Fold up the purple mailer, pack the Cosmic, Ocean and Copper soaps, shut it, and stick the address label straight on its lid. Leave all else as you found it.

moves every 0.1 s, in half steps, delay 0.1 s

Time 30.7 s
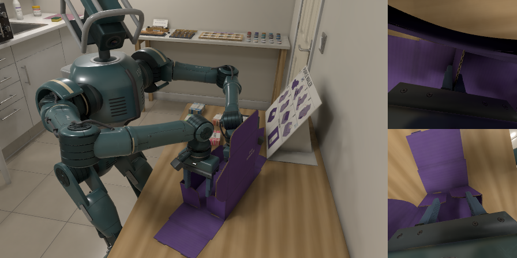C530 R507658423500600500414500551061e441594389 L546676467519598489447501415003e538611547

R513532494
R504528499
hold
hold
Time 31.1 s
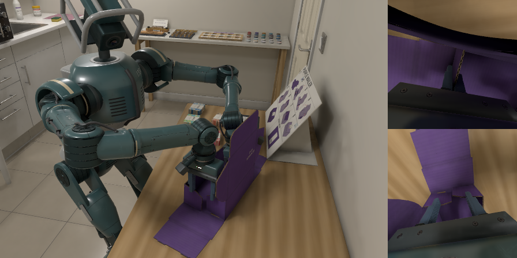C530 R509659422500600500414500551061e442595390 L546676467519598489447501415003e538611547

L500512500501500506540
L502498500503500508540
L500482502501502508540
L491472509501502506540
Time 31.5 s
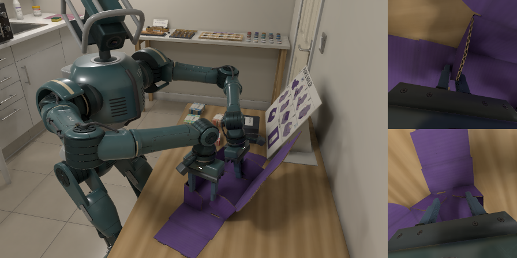C530 R509659422500600501414499551061e442595390 L546675467516598490447500415024e538611547

L474480529501500504540
L462490548503500504540
L468498562503500504538
L487498567501500504500
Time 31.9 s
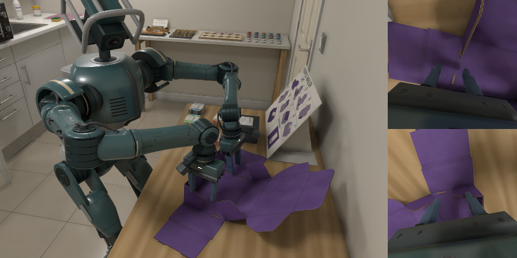C530 R509659422500600501414499551061e442595390 L540672476513599492446500416060e538609555

L516500581
L537502591
L542504596
L533502591
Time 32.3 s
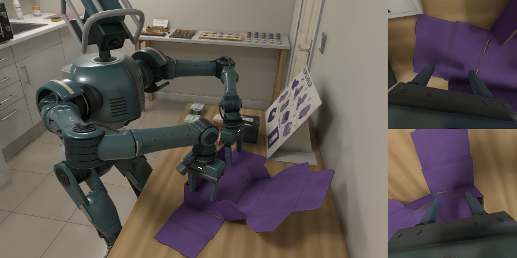C530 R509659422500600501414499551061e442595390 L545672494512599492446499416080e535609573

L506502577e475488571
L478504566e474488559
L455504551e476496549
L447504536
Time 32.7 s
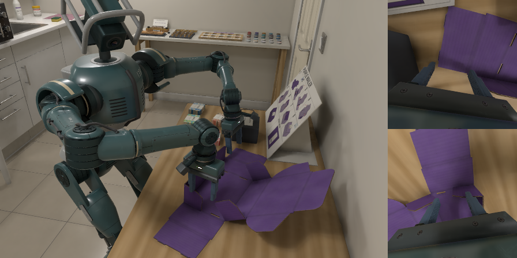C530 R509659422500600501414499551061e442595390 L542672509512599492446499416080e530607587

L453504506
L465502477
L487502458
L506502454
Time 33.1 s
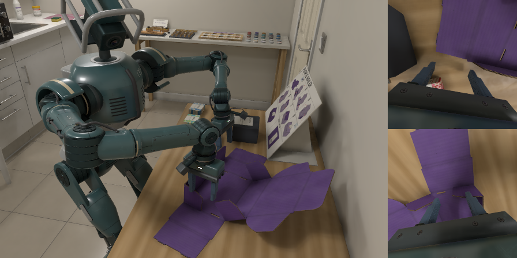C530 R509659422500600501414499551061e442595390 L535672506512599492446500416080e531608585

L530500453
L546500451
L546500441
L531498429
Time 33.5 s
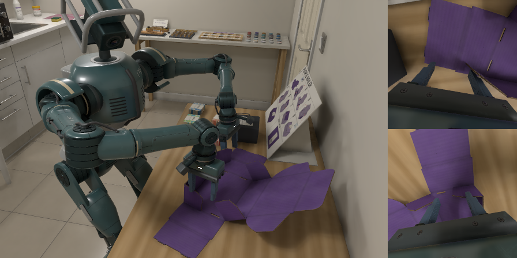C530 R509659422500600501414499551061e442595390 L542672496511599493446500416080e535608575

L508498422
L486500422
L462502431
L443502442
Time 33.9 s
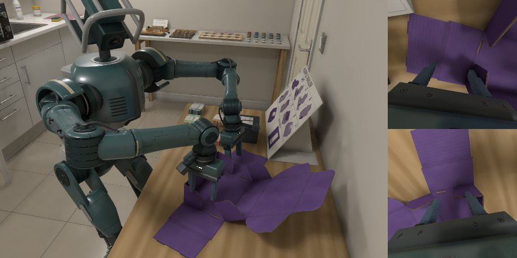C530 R509659422500600501414499551061e442595390 L540672481512599492446500416079e538609560

L440502464
L450502484
L470504496
hold
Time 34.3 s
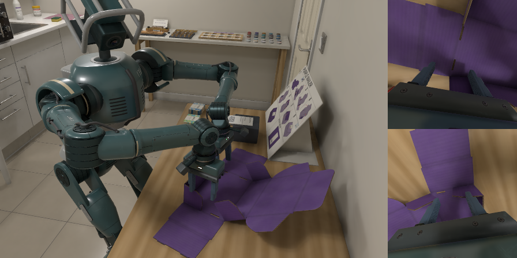C530 R509659422500600501414499551061e442595390 L530672476512599492447500415080e538610554

L498502500
hold
L502498496
L506482485
L511462475
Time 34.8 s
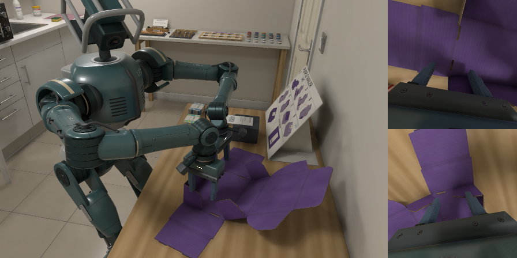C530 R509659422500600501414499551061e442595390 L530671475512599492447500415080e538609553

L515444478502500502500
R496524499e498506498 L520432488503500504460e500460488
L527424495503500504460
R496520499 L537426497503500504460
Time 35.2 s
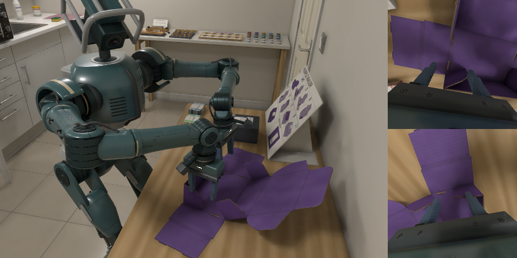C530 R509659422500600501414499551061e442594390 L533659472510599493447500415070e538604550

R498500500498498500500 L557444483502500502464
R502478500498494500529 L573464467498500498500
R508458501498484498500 L582484456
R513450508498472498500 L582498456497500496500
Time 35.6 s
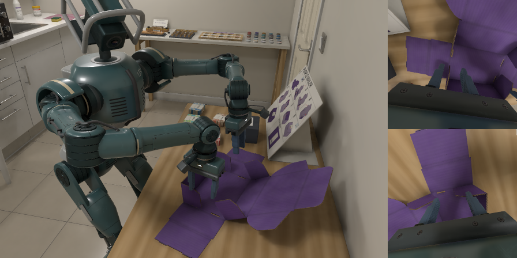C530 R510655422500600501412499547071e442593391 L547649466509599494447500415030e538599545

R518468516498452498500 L567510462499500496500
R523486523498436498500 L548516472499500496500
R523496523500428500500 L524512483
R523498525500426500500 L511506493
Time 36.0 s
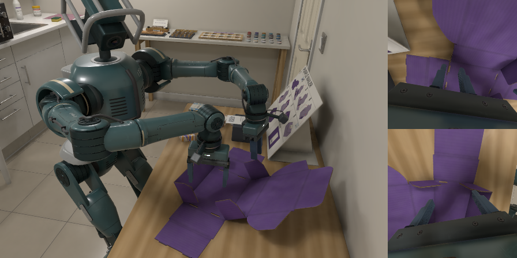C530 R514650426500600500400500507090e447592394 L557651460511599493447500416030e537600538

R525500527500426500500
R525502525498426500500e527500524
R525510523500426498500e524500521
R523522523500426498500e524514519
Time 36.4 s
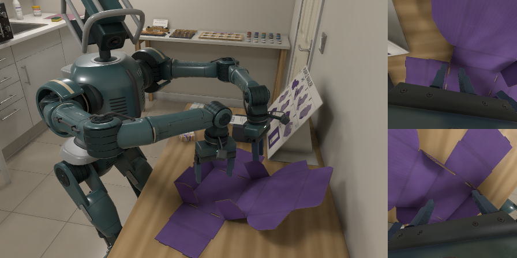C530 R520650431500600500411500455090e452592398 L558651460511599493446500416030e537600538

R520552521500428500500e520532515
R516574516500432500500
R513578512500446500500
R509566507500462498500
